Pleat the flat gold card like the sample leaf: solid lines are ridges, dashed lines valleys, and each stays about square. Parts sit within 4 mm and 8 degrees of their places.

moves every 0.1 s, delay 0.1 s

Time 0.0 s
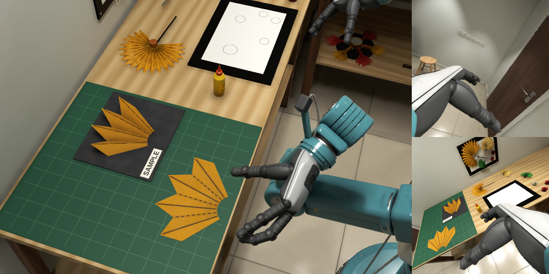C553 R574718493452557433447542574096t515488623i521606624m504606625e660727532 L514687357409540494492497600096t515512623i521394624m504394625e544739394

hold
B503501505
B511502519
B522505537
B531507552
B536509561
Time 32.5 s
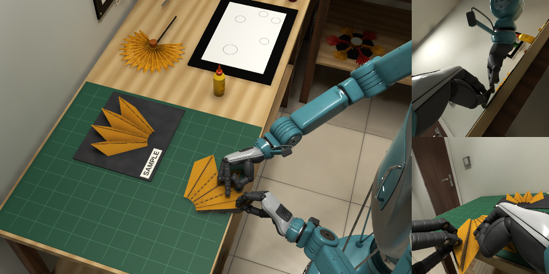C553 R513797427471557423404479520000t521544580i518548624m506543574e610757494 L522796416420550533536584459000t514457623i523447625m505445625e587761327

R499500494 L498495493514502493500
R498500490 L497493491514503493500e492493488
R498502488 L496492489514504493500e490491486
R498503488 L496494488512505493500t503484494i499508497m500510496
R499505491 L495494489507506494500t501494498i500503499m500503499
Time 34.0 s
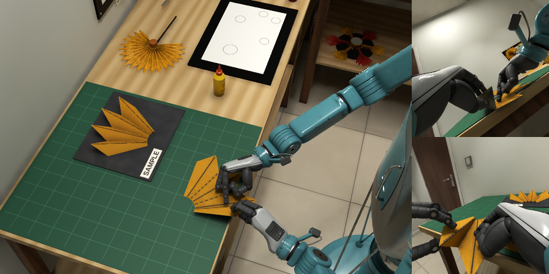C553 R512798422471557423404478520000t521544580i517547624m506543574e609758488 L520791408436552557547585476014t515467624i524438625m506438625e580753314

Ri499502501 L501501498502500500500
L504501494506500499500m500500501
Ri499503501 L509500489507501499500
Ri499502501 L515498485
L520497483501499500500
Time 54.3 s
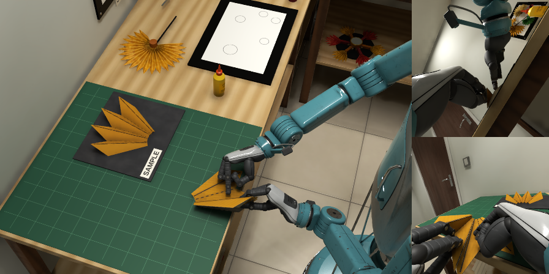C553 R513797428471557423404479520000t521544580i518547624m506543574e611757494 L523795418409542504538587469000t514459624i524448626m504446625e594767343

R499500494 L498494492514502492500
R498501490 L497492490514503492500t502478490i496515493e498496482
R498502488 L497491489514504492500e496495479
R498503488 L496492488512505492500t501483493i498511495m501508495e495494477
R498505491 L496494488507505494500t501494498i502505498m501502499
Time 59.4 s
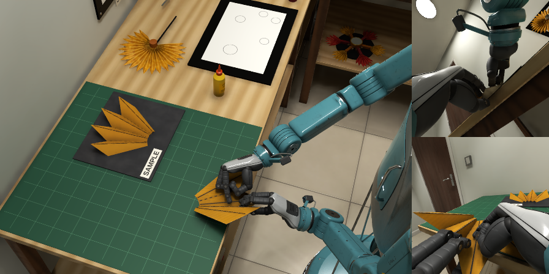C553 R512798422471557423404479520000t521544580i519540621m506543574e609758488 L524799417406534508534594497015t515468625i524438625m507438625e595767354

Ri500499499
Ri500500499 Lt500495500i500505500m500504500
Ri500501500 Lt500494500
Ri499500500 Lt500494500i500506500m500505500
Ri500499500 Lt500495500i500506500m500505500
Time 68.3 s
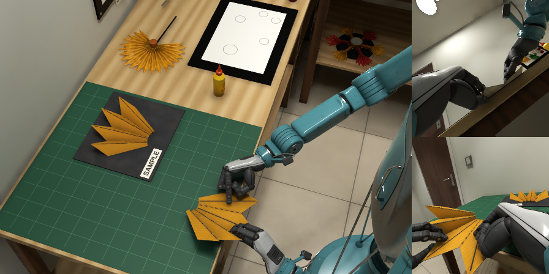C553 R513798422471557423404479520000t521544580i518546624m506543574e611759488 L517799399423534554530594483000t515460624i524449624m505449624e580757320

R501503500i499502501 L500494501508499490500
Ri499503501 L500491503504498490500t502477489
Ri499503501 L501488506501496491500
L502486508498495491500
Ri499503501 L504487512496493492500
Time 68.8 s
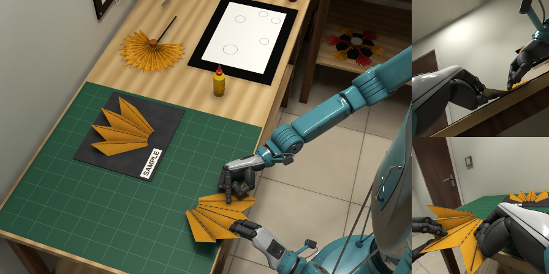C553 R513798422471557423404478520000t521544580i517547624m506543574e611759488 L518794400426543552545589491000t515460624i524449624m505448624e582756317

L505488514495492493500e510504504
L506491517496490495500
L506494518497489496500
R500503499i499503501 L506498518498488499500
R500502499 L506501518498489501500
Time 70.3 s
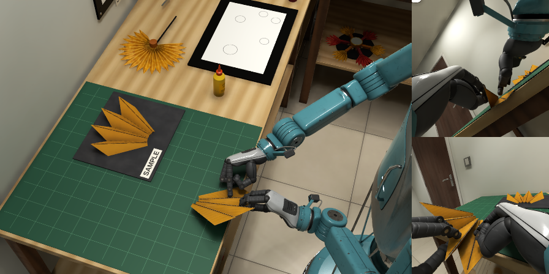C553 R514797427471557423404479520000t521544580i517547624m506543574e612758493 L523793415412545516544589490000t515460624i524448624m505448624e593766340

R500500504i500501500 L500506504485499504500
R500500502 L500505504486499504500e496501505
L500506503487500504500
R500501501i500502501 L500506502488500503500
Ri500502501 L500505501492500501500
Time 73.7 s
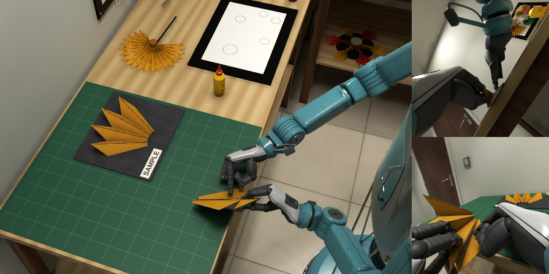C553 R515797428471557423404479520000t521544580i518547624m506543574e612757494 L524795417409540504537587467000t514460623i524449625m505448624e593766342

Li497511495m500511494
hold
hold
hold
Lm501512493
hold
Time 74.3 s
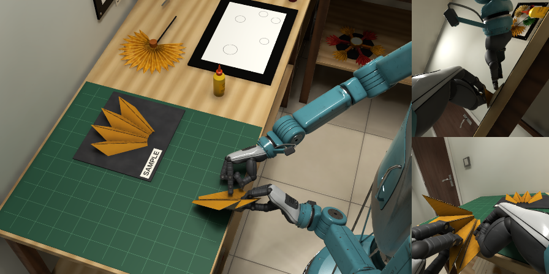C553 R515797428471557423404479520000t521544580i518547624m506543574e612757494 L523795417409540504537587467000t514460624i524449624m503448624e593766342

hold
Lm503513492
hold
Li496511495m502512494
Lm498508496
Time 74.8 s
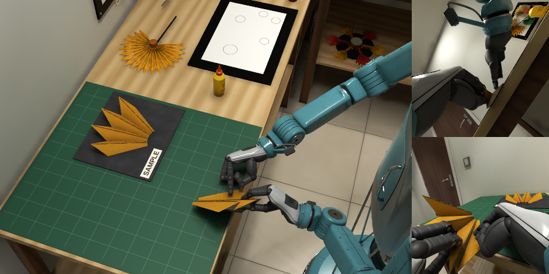C553 R515797428471557423404479520000t521544580i518547624m506543574e612757494 L523795417409540503537587467000t514460624i524450624m509448624e593766342

Li497509496m497507497
hold
Lm498510495
L499502499
hold
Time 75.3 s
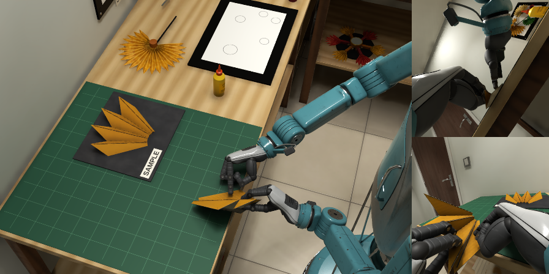C553 R515797428471557423404479520000t521544580i518547624m506543574e612757494 L523795417409541504537587467000t512460623i524450624m506447624e593766342

Lt504477490m499512494
hold
hold
Lm501513493
hold
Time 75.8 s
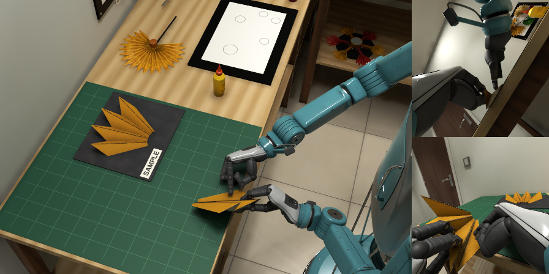C553 R515797428471557423404479520000t521544580i518547624m506543574e612757494 L523795417409541504537587467000t512460623i524450624m503447624e593766343

hold
Lt505477490m502514492
hold
R500500499 L499500497505500497500i497510495m501512493
R499500497 L499497495511501494500m497507496
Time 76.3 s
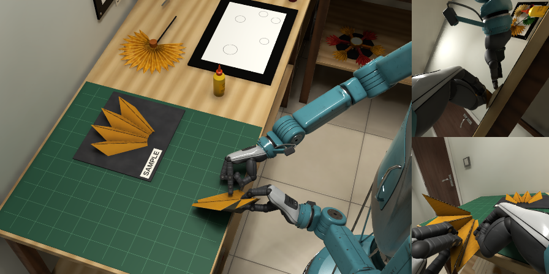C553 R515797428471557423404479520000t521544580i518547624m506543574e612757494 L523795417409541504538587469000t514460624i524450624m509448624e593766342

R499500494 L498494493514502492500
R498500491 L497492492514503492500
R498502489 L496491490513504492500m498510496
R497503488 L496492488512505493500t504481492i497508497m499509496
R498504491 L495494488508506494500t501493498i499503499m500503499
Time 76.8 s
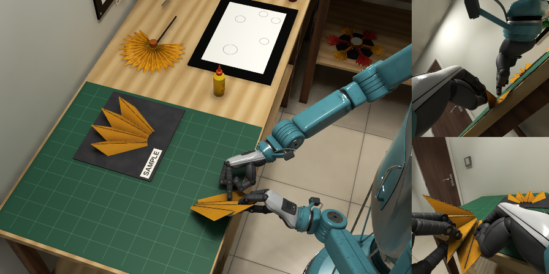C553 R514797423472557423404479520000t521544580i518547624m506543574e612759490 L522791413416550520549586487000t513460624i523450624m507447624e593765333

R499505495 L496496489503506495500t500501500i501500500m500499500
R499505498 L497497491500505497500t500501500i501499500m500498500e491492481
L498498493500505499500t500501500i500498500m500498500e492493485
Ri499501500 L498499496t500501500m500497500e495496491
Lt500505500i500494500m500495500
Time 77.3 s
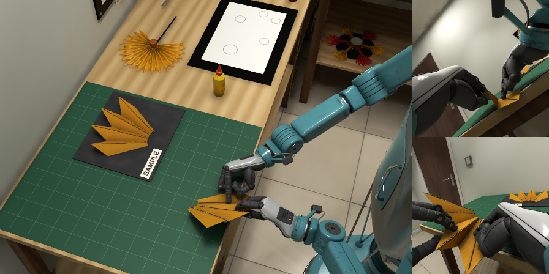C553 R513798422471557423404479520000t521544580i518546624m506543574e611759488 L521790409421554529552584485002t513463624i524447625m507445624e590761325

Lt501506500i501491500m500494500
R501502500i499503501 Lt502504500i500492500
Lt502502500i500496501m499497501
Ri499503501
L500500500500500499500
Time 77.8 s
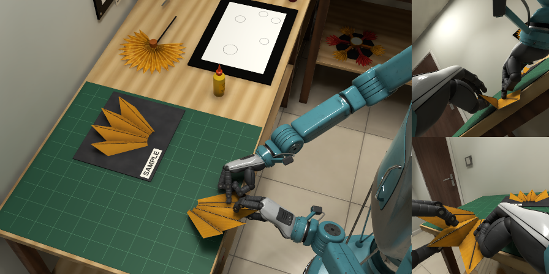C553 R513798422471557423404479520000t521544580i517547624m506543574e611759488 L521790409421553529551584485014t515468624i524438625m506438625e590761325

Ri499503501 L503499497503500499500
L508499493507500498500
L515498491506500499500
L521496490
L525496489500502501500
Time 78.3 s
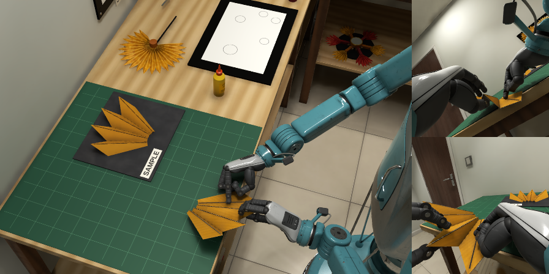C553 R513798422471557423404479520000t521544580i517548624m506543574e611759488 L527789406422553533553584491014t515468624i524438626m506438625e593760321

L528498490500503502500
L526506501499502505500
L523515514498499510500
L514522525498495512500
L504524528499491512500
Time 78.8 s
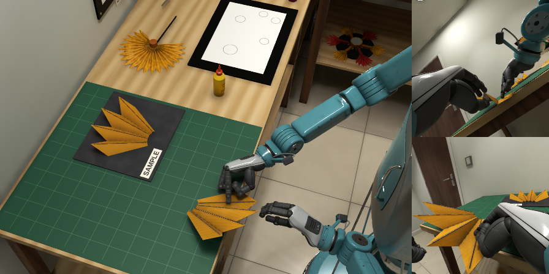C553 R513798422471557423404479520000t521544580i517548625m506543574e611759488 L538793409416543531542590489014t515468624i524438626m506438625e599763326

L495520523499491510500
L490514514499495507500
L491508506500498503500
L495504501
hold
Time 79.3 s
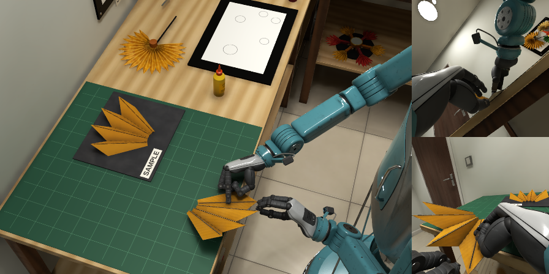C553 R513798422471557423404479520000t521544580i517548625m506543574e611759488 L535799416409534524533594492014t515468624i524438626m506438625e598767342

hold
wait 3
L500501500
hold
hold
hold
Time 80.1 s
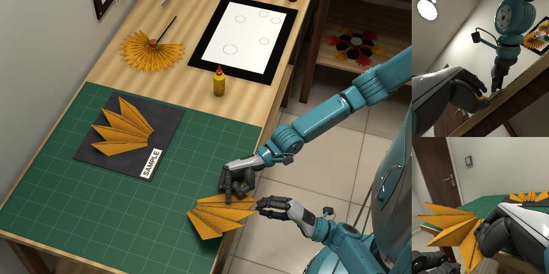C553 R513798422471557423404479520000t521544580i517548625m506543574e611759488 L535799415409534524533594492014t515468624i524438626m506438625e598767342

L492501500500499500500e493499503
L484501500500498500500
L480500500
L480500501
L482500501
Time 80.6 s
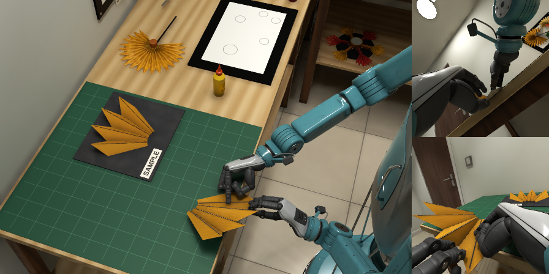C553 R513798422471557423404479520000t521544580i517548625m506543574e611759488 L528800415409534522533594492014t515468624i524438626m506438625e594767344

L484500501
L489500500
L493500500
hold
hold
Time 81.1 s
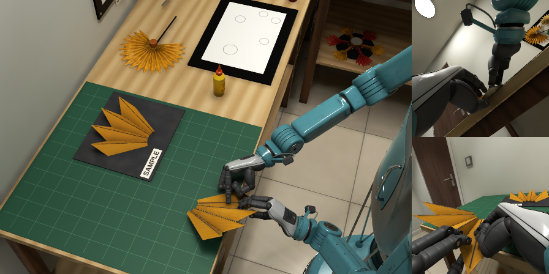C553 R513798422471557423404479520000t521544580i517548625m506543574e611759488 L523799416409534522533594492014t515468624i524438626m506438625e591766345

Lt500498500i500503500m500503500
Lt500496500i500506500m500505500
Li500506500m500505500
Lt500497501i500506500m500505500
Lt500497501i500506500m500505500
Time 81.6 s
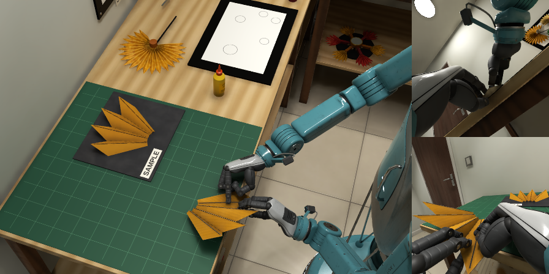C553 R513798422471557423404479520000t521544580i517548625m506543574e611759488 L523799416409534522533594492005t515464624i524445626m506444625e591766345

Lt500496500m500505500
Lt500494500m500504500
Lt501493497i499504498m500502498
Lt502484493i497509496m500505496
Lt503475489i496513495m499510494
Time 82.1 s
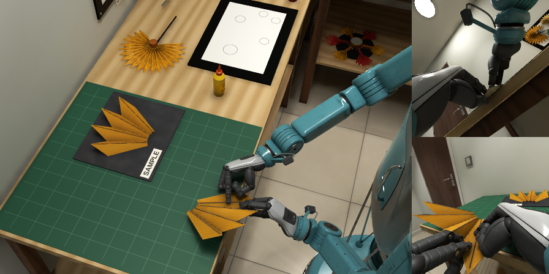C553 R513798422471557423404479520000t521544580i517548625m506543574e611759488 L523799416409534522533594492000t515461624i524449626m506448625e591766345

Lt503475489i496513494m499511494
Li496513494
hold
hold
R500496500
R500489500
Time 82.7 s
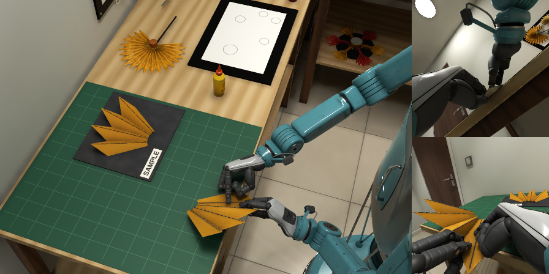C553 R513798422471557423404479520000t521544580i517548625m506543574e611759488 L523799416408534522533594493000t515460624i524449625m507448624e591766345

R500483500i500499500 L500499500499500499500
R500481501 L500497500499500497500
R500480501 L498493500500500494500
R499481501 L495489500500501492500
R496484502 L490486499500503491500
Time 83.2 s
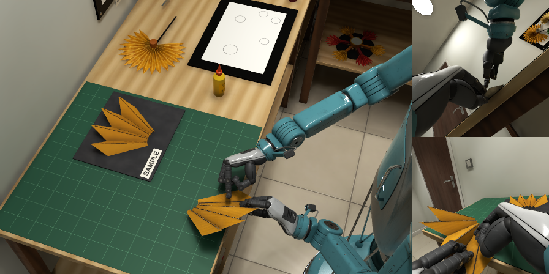C553 R513789422471557423404479520000t521544580i517548625m506543574e613759489 L522797416410539522538592492000t515460624i524450625m508448624e592766341

R492487505 L485485498500505490500
R488492508 L478485498500507491500e485493478
R486498510 L474487498500509492500
R486501511 L472490498500510494500
R487501511 L473493498500509496500
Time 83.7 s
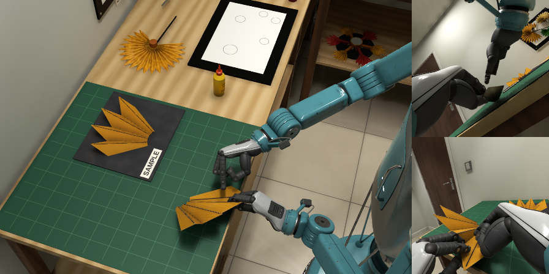C553 R508785425472557423404479520000t521544580i517548625m506543574e607756493 L513791415421552532550585487000t515460624i524450625m508448624e585762331

R488500509 L476497499500508499500
R490500507 L480499499500507500500
R493501504 L486500499500505500500
R496500503 L492500499
L497500500500501500500
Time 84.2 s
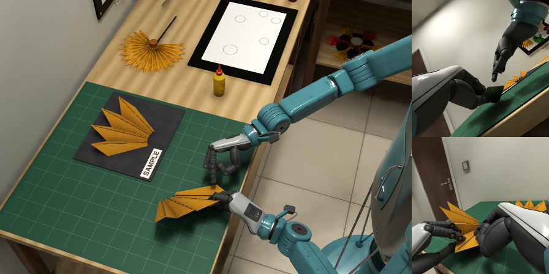C553 R503785429472557423404479520000t521544580i517548625m506543574e603752495 L503790415426553541550584481000t515460624i524450625m508448624e578759328

L499500500
hold
Lt504476489i497511495
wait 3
L500500501
hold
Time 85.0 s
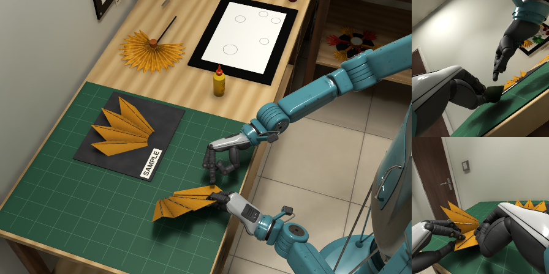C553 R503785429471557423404479520000t521544580i517548625m506543574e603752495 L502790415426553541550584480000t515460624i525450625m508448624e578759328

hold
hold
R501505500
R503510499
R504513499 L501501500503499499500
R504512499 L501501500506498498500
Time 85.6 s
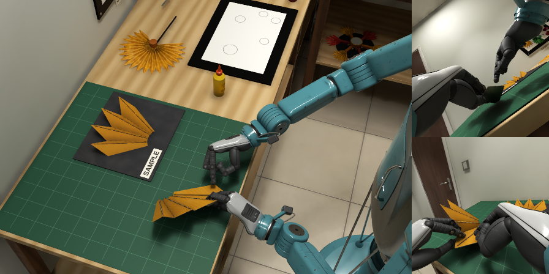C553 R504787429471557423404479520000t521544580i517548625m506543574e603752495 L502790415426553541550584481000t515460624i525450625m508448624e578759328

R504510498 L501502500508498498500
R503509498i500499500 L500502499509497498500
R502508497 L500503499510497498500
R502507496 L501502500510497498500i496510496m497512494
R502507496 L501502500509497498500
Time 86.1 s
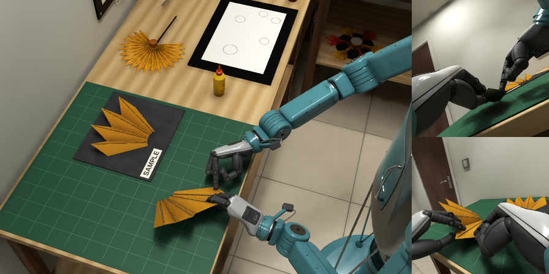C553 R505792428471557423404479520000t521544580i517548625m506543574e604753493 L503790415426549546553585496000t515460624i524450625m507447625e579761331

R501507495 L500502500509496498500
R500506495 L500502500509496498500t507476489i498511495m503509495
R500505494i500501500 L500502500510496497500
R500504493 L501503501510497497500
R500503493i500502501 L501503501509497498500t505475489i496509496m500511494
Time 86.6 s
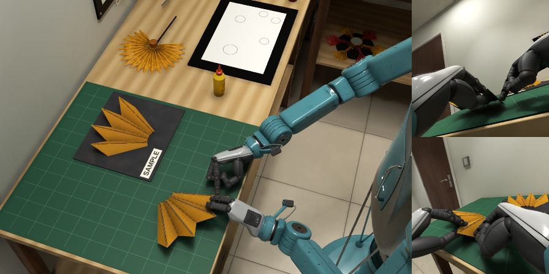C553 R506795426471557423404479520000t521544580i517546624m506543574e603754491 L503791415424543549556582514000t515460624i525451625m506447625e581763336

R499502493 L501503501509497498500e500502508
R499501493 L501502501510497498500
R499500494 L501502501509497498500
R499500494i499502501 L501502501508497498500t505476490i497511495
R499500494 L500502501505498498500
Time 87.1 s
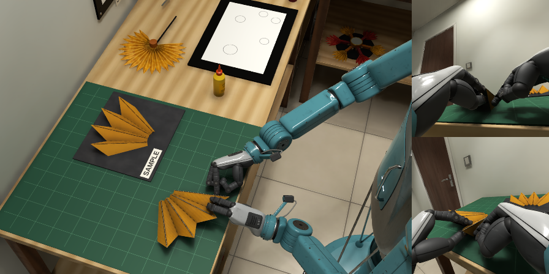C553 R505796422471557423404479520000t521544580i518547624m506543574e603755488 L503792415423537552557576530000t515460624i523450625m505447625e582764340

R498499494 L500501500
L500500500501499499500
hold
hold
hold
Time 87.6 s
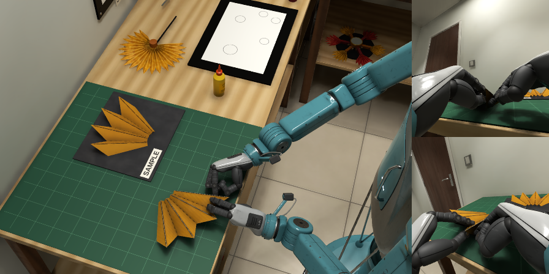C553 R505796421472558423404479520000t521544580i517548625m506543574e603756486 L503792415422536552557574535000t514459624i523449625m505447625e582764340

hold
Ri500501500
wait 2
Ri499504501
hold
Lt506477490m500513493
Ri500499500
Ri500498500
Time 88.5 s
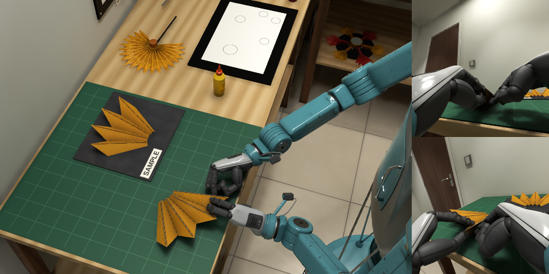C553 R505796421472558423404479520000t521544580i517549624m506543574e603756486 L503792415422536552557574535000t514459624i523449625m506447625e582764340

hold
Ri500500499
Ri500499499
hold
Ri500501500
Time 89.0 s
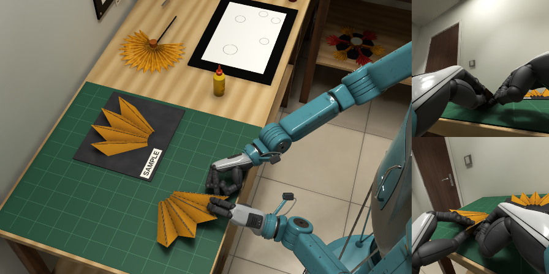C553 R505796421472558423404479520000t521544580i518545624m506543574e603756486 L503792415422536552557574535000t515459624i523449625m507447625e583764340

hold
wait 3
Ri499503501 Lt505478490m498514492
hold
hold
Ri499503501 Lm496515491
